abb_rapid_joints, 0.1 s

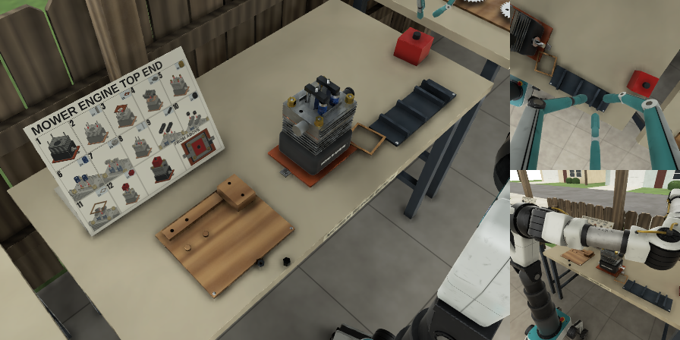R joints 61 84 -46 90 88 -105 102, 444 -656 288, -1 2 -100, -13 -99 -2, 33, tips 0 -23 200, 20 12 199, -20 12 200. Torso joints 401. Base. Camera 66 477 1024, 40 -47 -79, -76 -65 0
MoveAbsJ [61.4,83.7,-46.0,89.6,87.7,-104.8,102.0], vmax, fine, tool0;
g_MoveTo 33.4;
Set_thumb [0.0,-23.0,199.9];
Set_index [20.0,11.7,199.3];
Set_middle [-19.8,11.9,199.5];
Set_torso [400.6];
Set_base [0.0,0.0,0.0];

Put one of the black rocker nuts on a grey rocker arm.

MoveAbsJ [60.7,84.5,-46.2,92.8,88.9,-104.1,98.7], vmax, fine, tool0;
g_MoveTo 31.7;
Set_thumb [0.0,-21.0,199.9];
Set_index [19.0,10.7,199.3];
Set_middle [-18.8,10.9,199.5];
